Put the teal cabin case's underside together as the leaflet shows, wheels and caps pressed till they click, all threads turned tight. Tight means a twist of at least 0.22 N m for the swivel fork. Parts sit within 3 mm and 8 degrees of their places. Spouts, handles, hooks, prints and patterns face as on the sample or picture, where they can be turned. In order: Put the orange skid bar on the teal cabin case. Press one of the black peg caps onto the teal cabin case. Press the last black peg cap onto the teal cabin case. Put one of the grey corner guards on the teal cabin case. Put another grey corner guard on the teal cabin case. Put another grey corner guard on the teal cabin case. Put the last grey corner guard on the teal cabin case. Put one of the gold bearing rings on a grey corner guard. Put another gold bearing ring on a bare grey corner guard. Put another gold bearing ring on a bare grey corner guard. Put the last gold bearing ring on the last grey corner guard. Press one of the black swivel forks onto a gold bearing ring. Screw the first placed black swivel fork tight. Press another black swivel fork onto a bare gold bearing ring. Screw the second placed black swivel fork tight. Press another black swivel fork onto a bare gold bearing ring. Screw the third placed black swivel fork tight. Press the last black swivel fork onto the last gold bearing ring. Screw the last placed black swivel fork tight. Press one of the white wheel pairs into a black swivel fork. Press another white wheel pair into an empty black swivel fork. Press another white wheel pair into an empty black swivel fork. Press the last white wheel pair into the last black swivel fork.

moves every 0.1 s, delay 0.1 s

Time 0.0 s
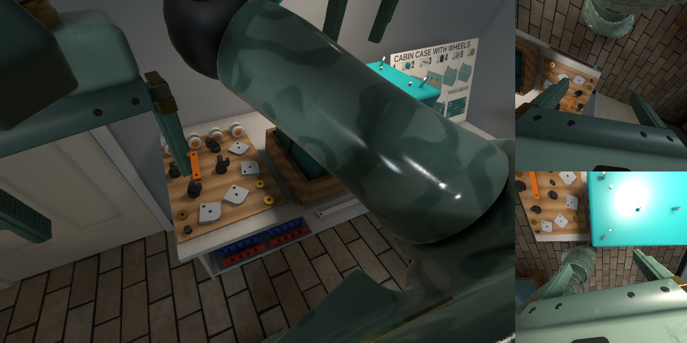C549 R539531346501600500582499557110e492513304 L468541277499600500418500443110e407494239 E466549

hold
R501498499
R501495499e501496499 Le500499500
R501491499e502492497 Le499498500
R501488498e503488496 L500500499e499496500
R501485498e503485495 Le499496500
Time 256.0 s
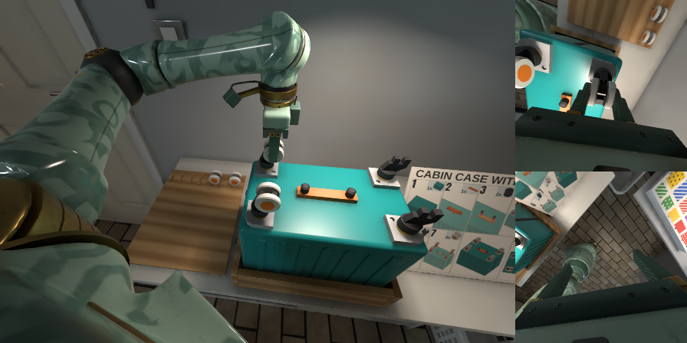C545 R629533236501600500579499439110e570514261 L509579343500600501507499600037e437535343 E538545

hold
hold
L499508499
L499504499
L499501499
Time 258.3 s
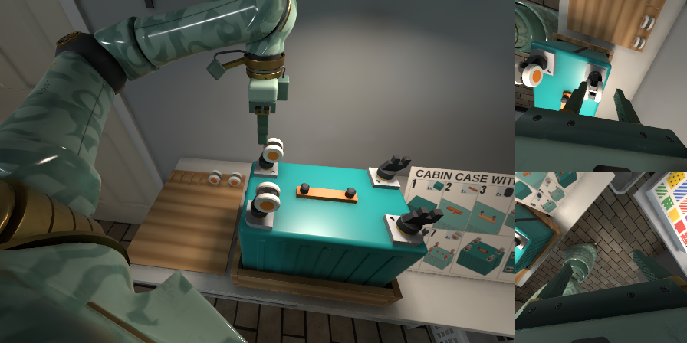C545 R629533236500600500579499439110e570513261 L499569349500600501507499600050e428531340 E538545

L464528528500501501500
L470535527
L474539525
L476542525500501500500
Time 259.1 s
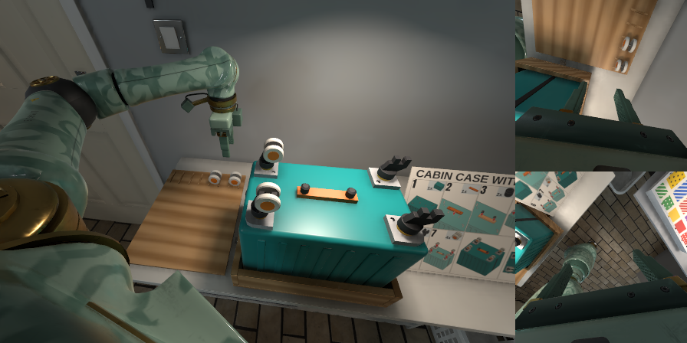C545 R629533236500600500579499439110e570513260 L477599369499600500509501600050e415544334 E538545

L476541525
L476541526
L477541526500501500500
L477541526
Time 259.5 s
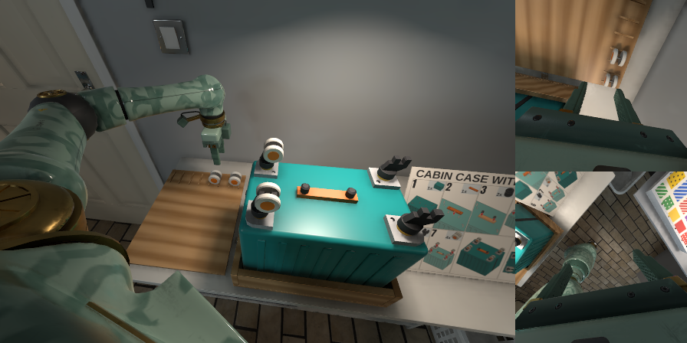C545 R629533236501600500579499439110e570513261 L465618381498600499511501599050e413550333 E538545

L479540524
L483538520
L487534515501501500500
L494524508
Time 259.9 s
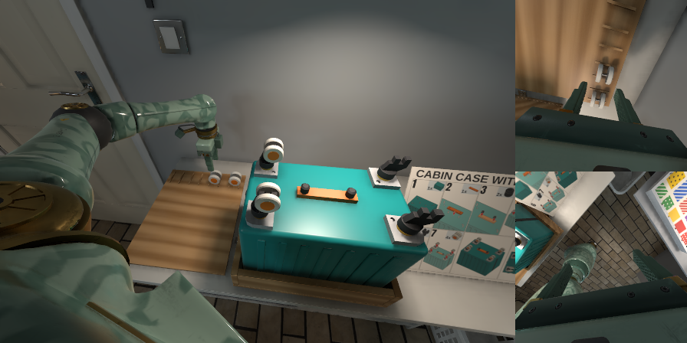C545 R629533236501600500579499439110e570513260 L457634389498600499512502599050e418557334 E538545

L499514503
L501506501
hold
hold
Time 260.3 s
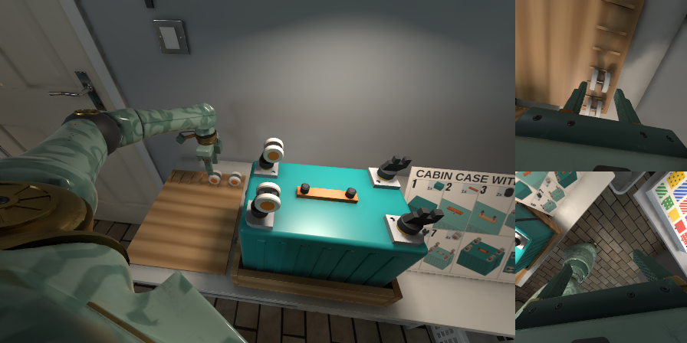C545 R629533236501600500579499439110e570513261 L456638390498600499512501599050e419559334 E538545

hold
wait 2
L500507499
L501515498
L502525498
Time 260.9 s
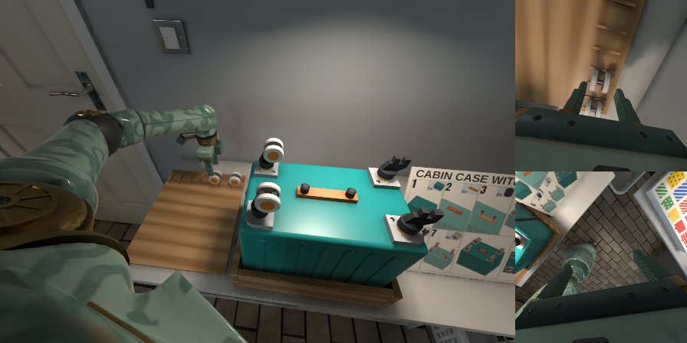C545 R629533236501600500579499439110e570513261 L457640390498600499512501599050e419559334 E538545

L501530499
L500525499
L499515500
L500506500
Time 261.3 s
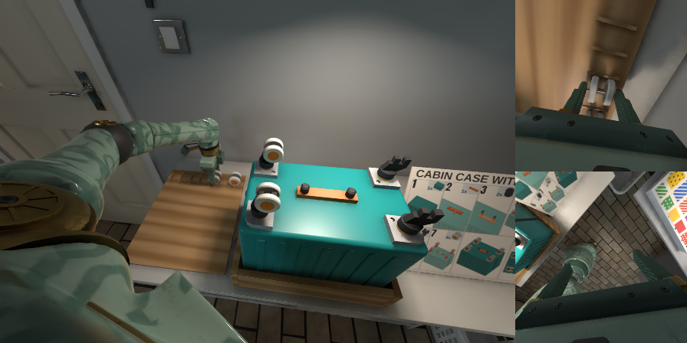C545 R628533236501600499579499439110e570513260 L457651390498600499512501599050e424565334 E538545

hold
hold
L500499500500500500460
L500499500500500500460
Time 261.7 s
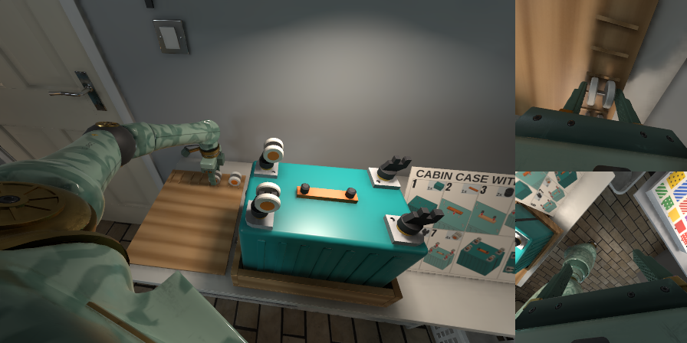C545 R629533236501600500579499439110e570513261 L457652390498600499512501599037e424565334 E538545

L500499500500500500463
hold
hold
L500500499
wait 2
L500492500
L501483499
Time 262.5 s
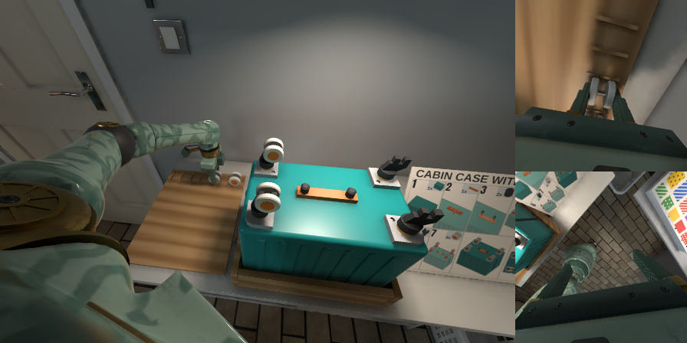C545 R629533236501600499579499439110e570513260 L457651390498600499512501599037e424565334 E538545

L506469497e489482501
L513459493
L523456489
L532458485
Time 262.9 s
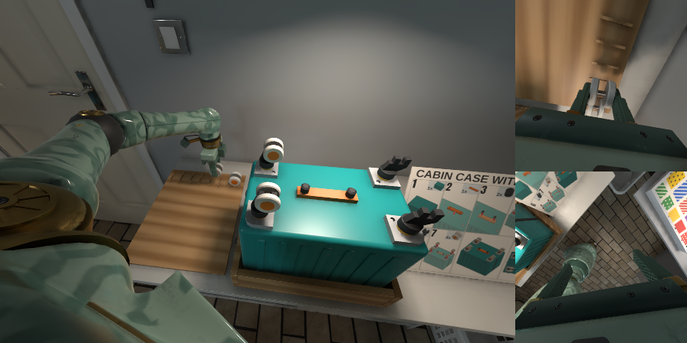C545 R628533236501600499579499439110e570513261 L463636387498600500512500599037e420558335 E538545

L538461484500501500500
L541464483
L542466483
L543467483
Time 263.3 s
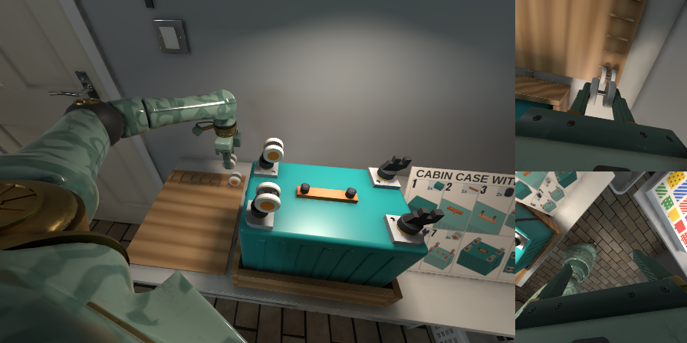C545 R628533236501600499579499439110e570513261 L479621381498600501513500599037e423554337 E538545

L544467484
L544468484
L544468484
L543468484
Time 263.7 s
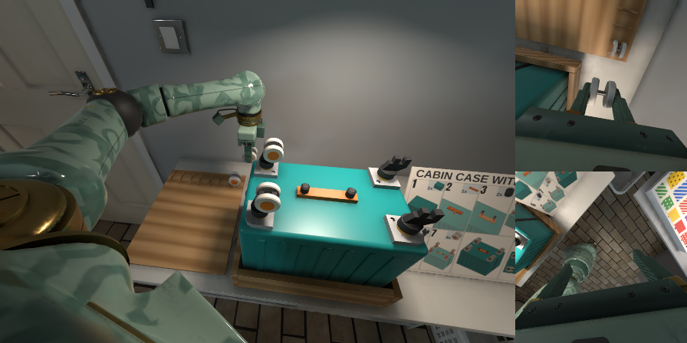C545 R628533235501600499579499439110e570513260 L495609375498600500513500599037e431551340 E538545

L543467484
L543467483
L542468481
L541467480
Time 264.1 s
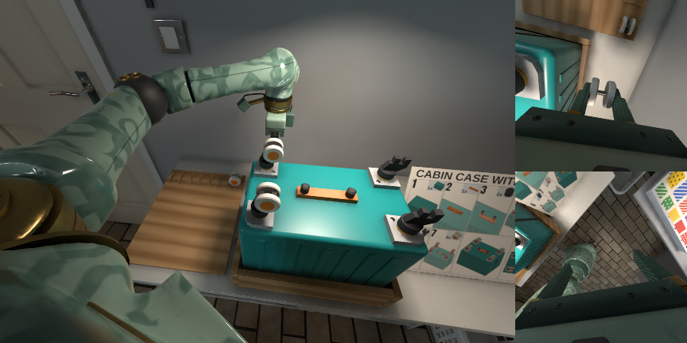C545 R628533235501600499579499439110e570513260 L516594368498600501513500599037e448544343 E538545

L541467479
L541468478
L541469476
L541470475
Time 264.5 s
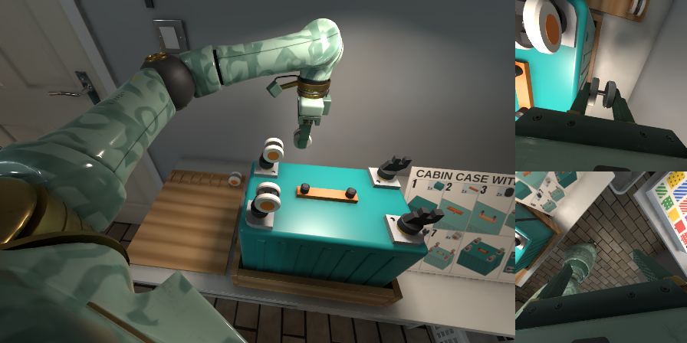C545 R628533235501600499579499439110e570513260 L533581359498600501512500599037e464535342 E538545

L541471475
L542473474500501499500
L543478473
L546481472
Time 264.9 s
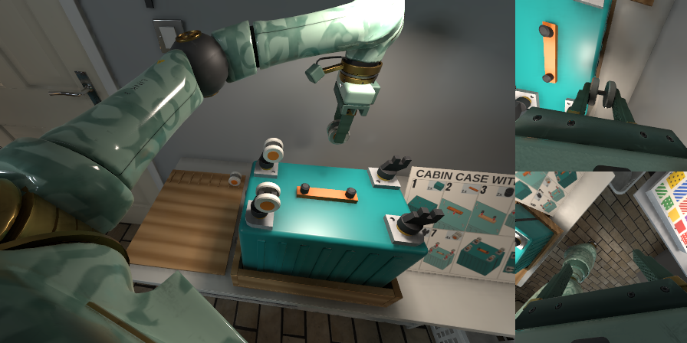C545 R628533235501600499579499439110e570513261 L548571350499600501513500599037e476529339 E538545

L547485472
L547489473
L542494476
L536498479
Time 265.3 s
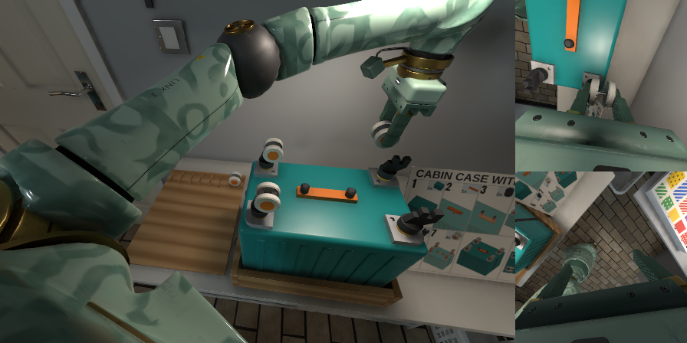C545 R628533236501600499579499439110e570513261 L570565337498600500513500599037e500524324 E538545

L524502486
L513504493
L504503499
hold
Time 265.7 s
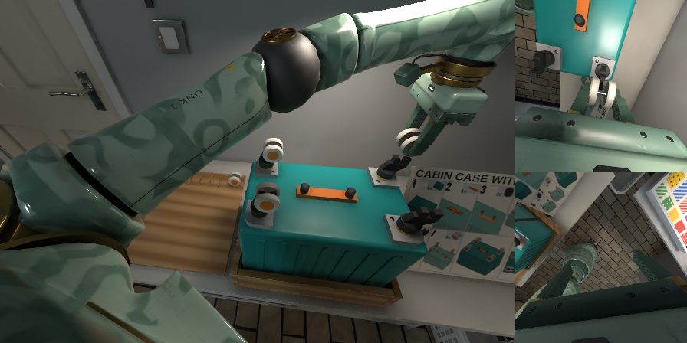C545 R628533236501600500579499439110e570513261 L577566333499600501513499599037e507524317 E538545

hold
hold
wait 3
L500507499
L500514499
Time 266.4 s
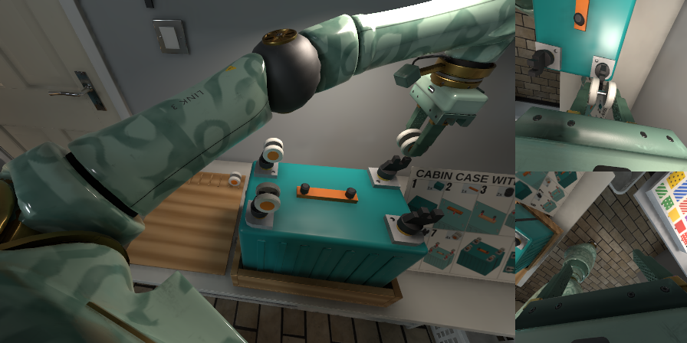C545 R628533235500600499579499439110e570513260 L577567333499600501513499599037e508524317 E538545

L500519500500501500500
L500520500
L500517500
L500513499
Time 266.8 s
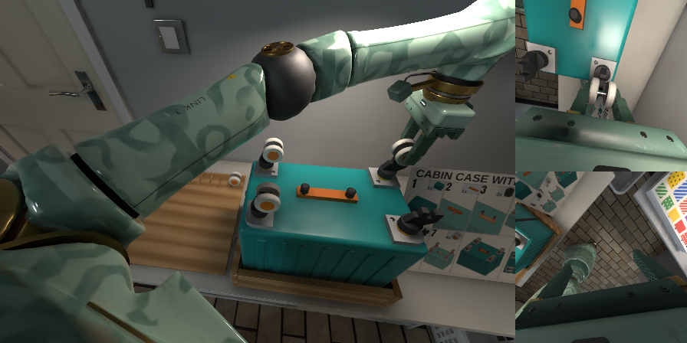C545 R628533235500600499579499439110e570513260 L577575333499600501514499599037e507530319 E538545

L499511499
L500513499
L500511500
L500512500
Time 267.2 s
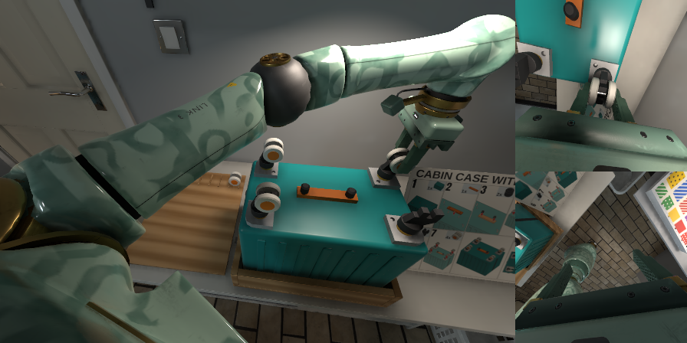C545 R629533236501600500579499439110e570513261 L577579333499600501514499599037e507532320 E538545

L500513500
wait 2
L500508500
L500504500
L500501500
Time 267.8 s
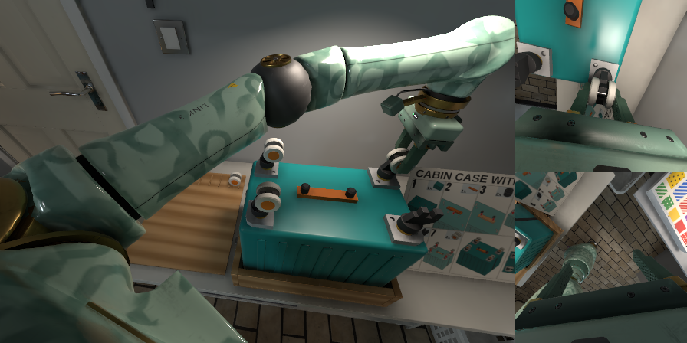C545 R629533236501600500579499439110e570514261 L577579334499600501514499599037e507532320 E538545

L500499500
hold
hold
L500499500500500500513
hold
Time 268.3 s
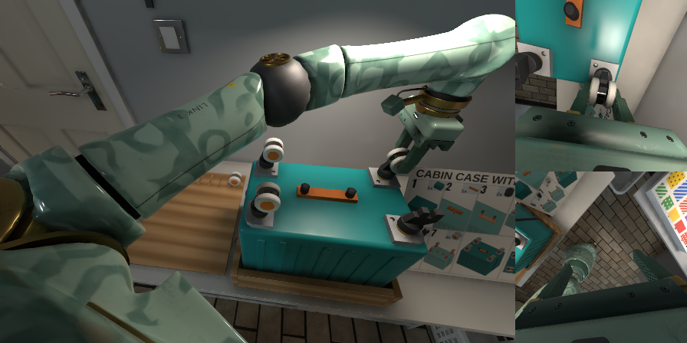C545 R628533235501600500579499439110e570513261 L577579333499600501514499599039e506531320 E538545

hold
hold
hold
hold
L500492499
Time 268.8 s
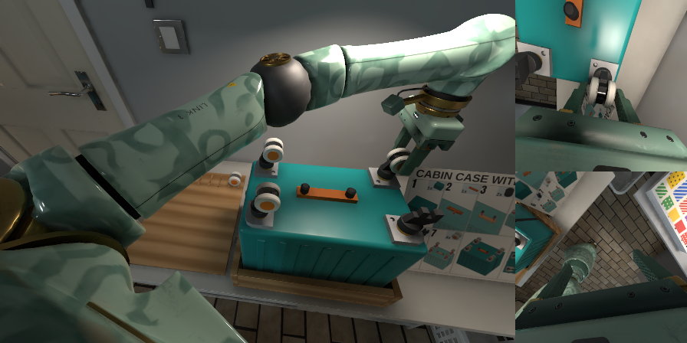C545 R628533235501600500579499439110e570513261 L577578333499600501514499599050e506531320 E538545

L499483500
L492473505
L483471512
L470485522e472489523
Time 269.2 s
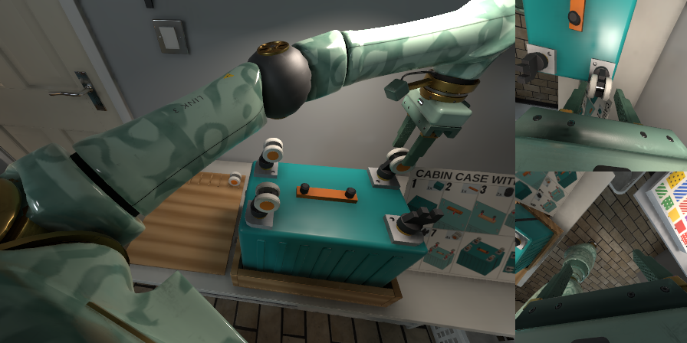C545 R628533236500600500579499439110e570513261 L574569336499600501514499599050e504526321 E538545

L460504529500499500500
L455517532
L455521533
L457523532
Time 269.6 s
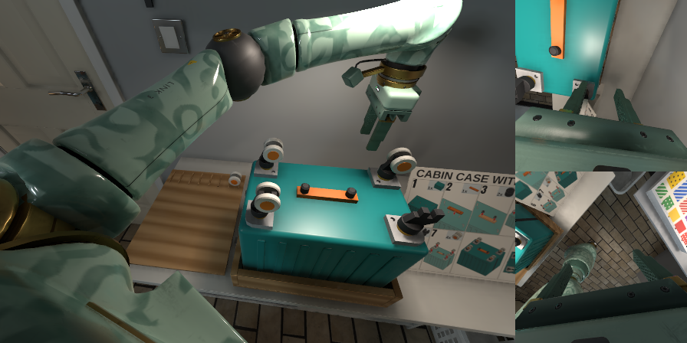C545 R628533235500600500579499439110e570513260 L557574348500600501513499599050e486529334 E538545

L458524530
L458526529
L457527529
L458529527
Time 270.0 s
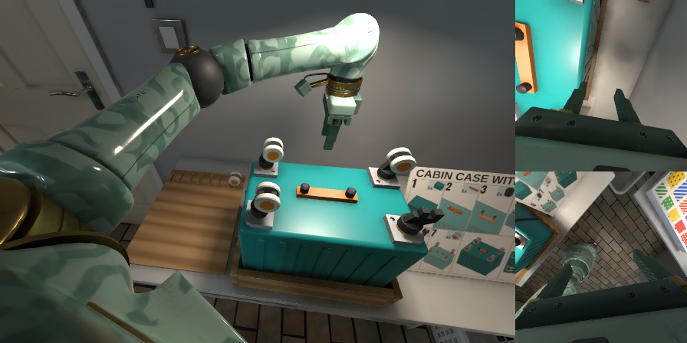C545 R628533235500600500579499439110e570513260 L539585361499600501514499599050e470536341 E538545

L459530525500499501500
L458533523
L458533521
L457535519
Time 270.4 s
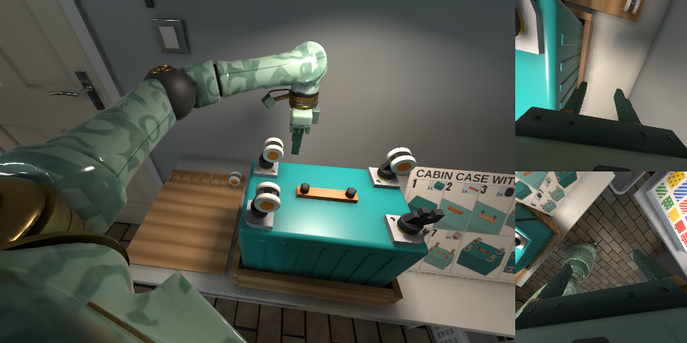C545 R628533235500600500579499439110e570513260 L522598371498600501513500599050e455545343 E538545

L458535517
L457536516
L458535515500499500500
L457535515
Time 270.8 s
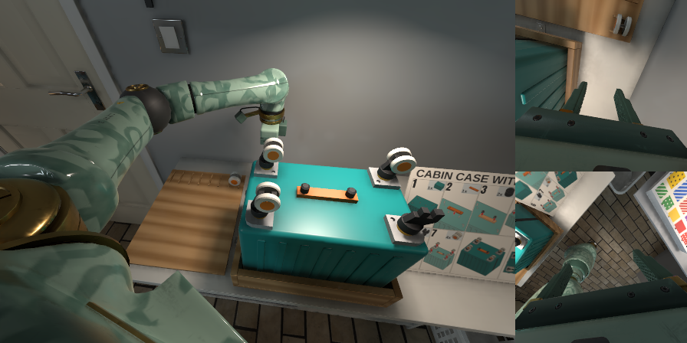C545 R628533235500600500579499439110e570513260 L504613378498600500513500599050e442552342 E538545

L457534516
L457533516
L457534516
L462532514
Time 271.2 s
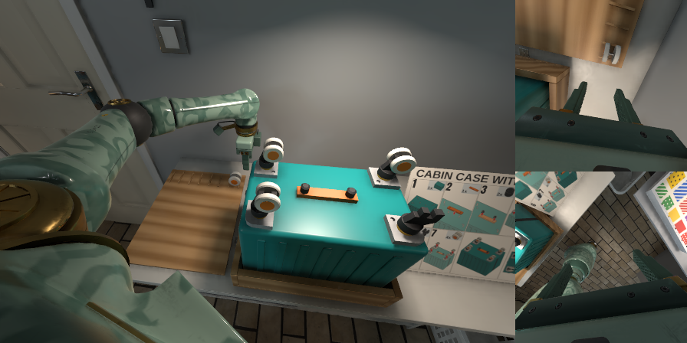C545 R628533235500600500579499439110e570513260 L486628384498600500512501599050e432558339 E538545

L469529512
L480521507
L490513503
L497505501
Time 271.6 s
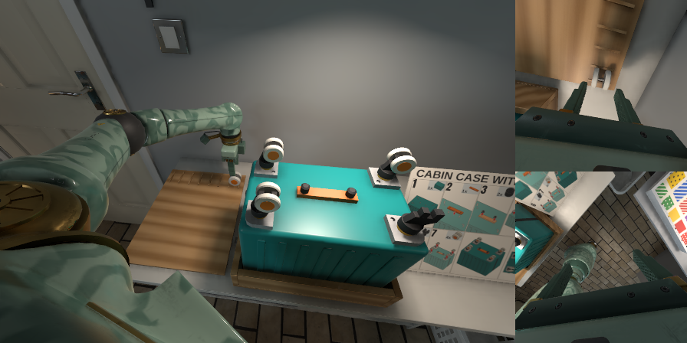C545 R628533235501600500579499439110e570513260 L476637388498600500512501599050e430561337 E538545

hold
hold
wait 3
L500507499
L500516499
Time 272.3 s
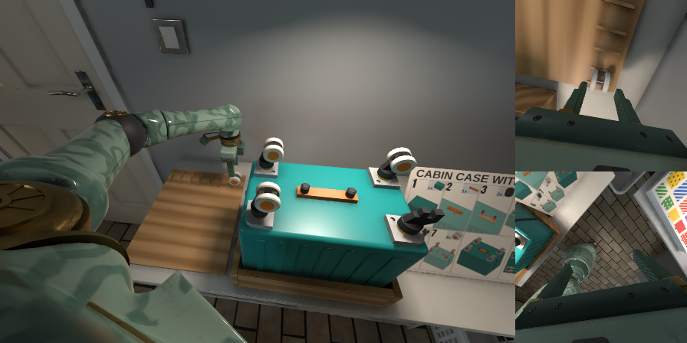C545 R628533235501600499579499439110e570513260 L476638388498600500512500599050e430562337 E538545

L501526499
L501531500
L500525500
L499515499
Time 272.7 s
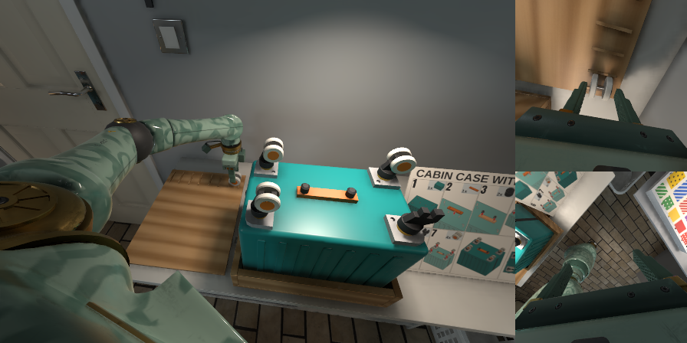C545 R628533235501600499579499439110e570513260 L476649388498600499512501599050e434567337 E538545

L500506499
hold
L500499500
L499499500500500500460
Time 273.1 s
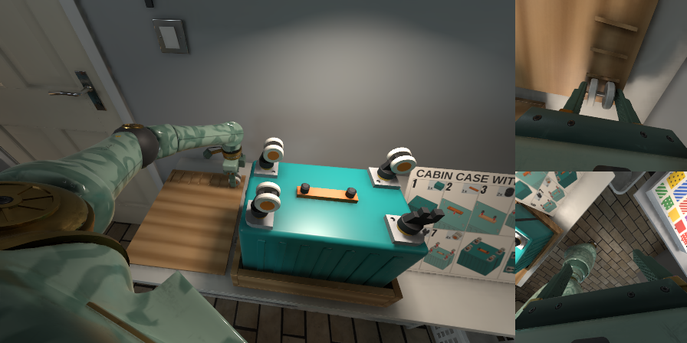C545 R628533235501600500579499439110e570513260 L476652388498600500512500599050e435568336 E538545

L499499500500500500460
L500499500500500500463
hold
hold
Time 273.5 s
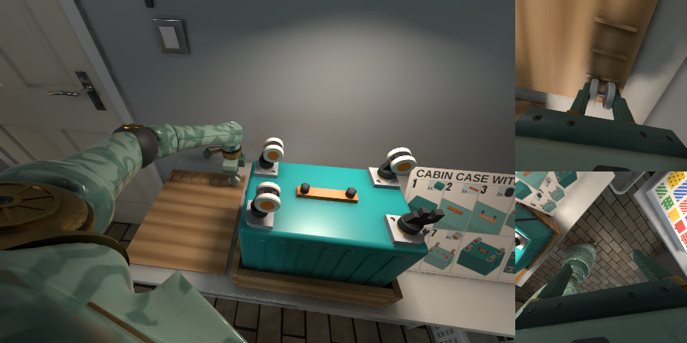C545 R628533235501600499579499439110e570513260 L476651388498600500512501599037e435568336 E538545

hold
L500492499e497493502
L501483499e494488502
L507469496
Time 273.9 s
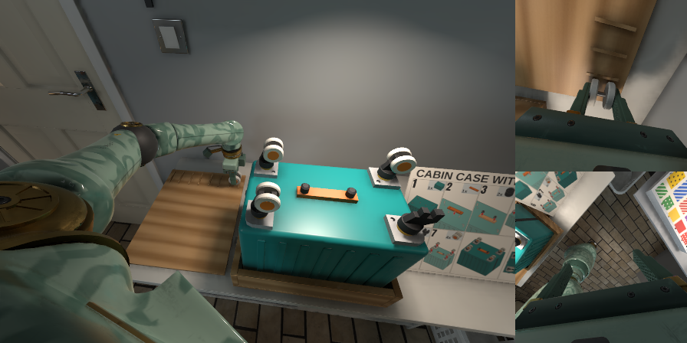C545 R628533235500600499579499439110e570513260 L477648388498600500512500599037e434566337 E538545

L516459491
L526456487
L533457484
L537458483499501500500
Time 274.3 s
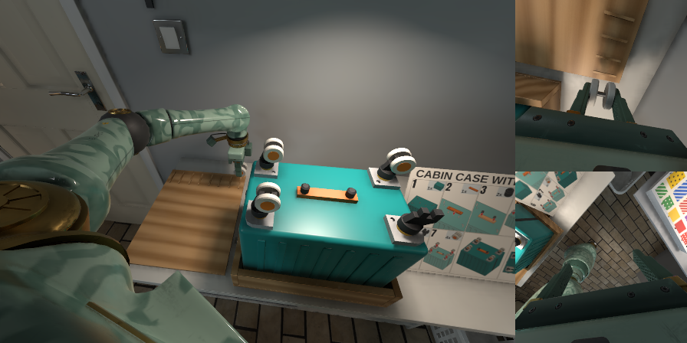C545 R629533236501600499579499439110e570513261 L486632383498600500512500599037e433559339 E538545

L539459483
L539459484
L538459485500501500500
L537458485
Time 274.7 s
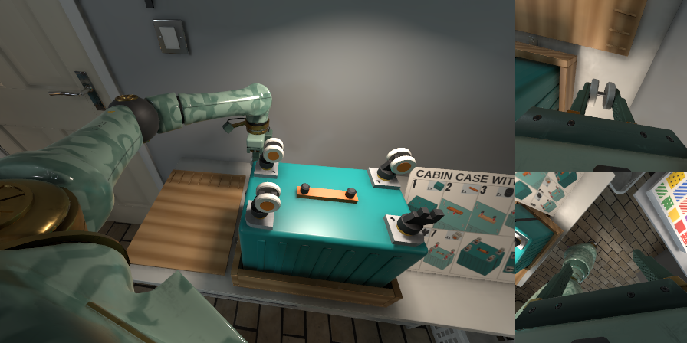C545 R628533236501600499579499439110e570513261 L503615377498600500513500599037e440553342 E538545

L536458484
L536458483
L537459481
L536461477500501500500
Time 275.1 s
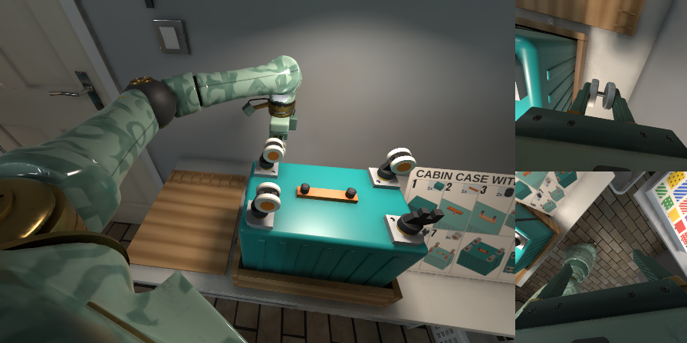C545 R628533236501600499579499439110e570513261 L518598370498600500514500599037e451545343 E538545

L535463473
L534466469
L534468465
L533472462
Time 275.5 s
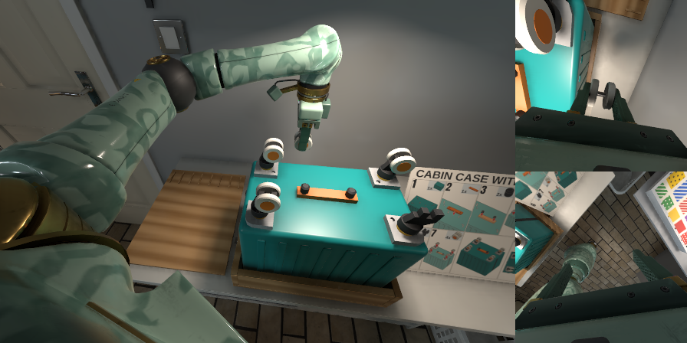C545 R629533236501600499579499439110e570513261 L531585360498600501514499599037e460538343 E538545

L532475460
L532478457500501500500
L531480455
L531482454
